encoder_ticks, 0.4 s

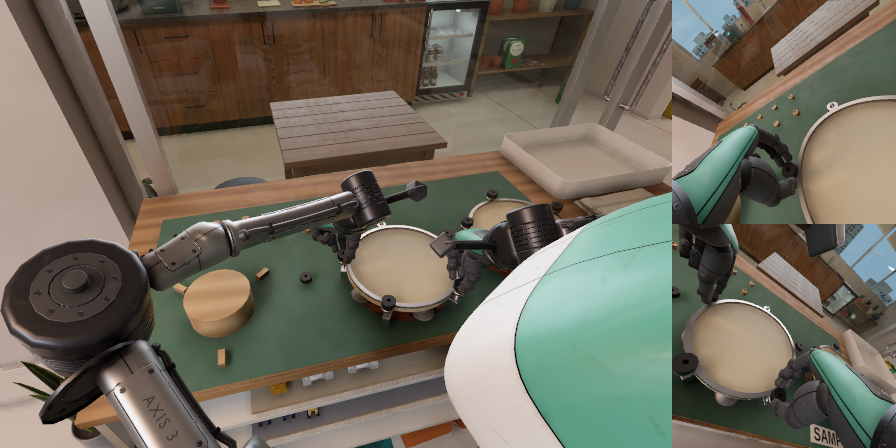R joints 123 45 -87 135 69 -98 97, 475 -85 92, 0 -1 -100, 98 -18 0, 19, tips 16 31 124, 24 63 126, 7 67 126, -10 43 56, -22 42 51. L joints 138 38 -110 111 74 -77 86, 598 99 86, -1 0 -100, -98 -20 1, 22, tips 15 -28 124, 23 -65 126, 6 -65 125, -10 -41 66, -21 -39 59. Torso joints 113. Base. Camera 112 214 569, 75 -16 -64, -22 -98 -1
3444,2562,1062,3580,2831,928,3146,19,16,31,124,24,63,126,7,67,126,-10,43,56,-22,42,51,3623,2485,796,3313,2885,1177,3030,22,15,-28,124,23,-65,126,6,-65,125,-10,-41,66,-21,-39,59,113,0,0,2048

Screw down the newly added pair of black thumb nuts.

3382,2739,1124,3571,2969,1245,2513,33,15,23,124,24,71,126,7,71,126,-9,40,61,-22,41,54,3602,2571,799,3331,2908,1336,2743,22,15,-27,124,24,-66,125,6,-64,125,-10,-41,67,-21,-39,60,113,0,0,2048
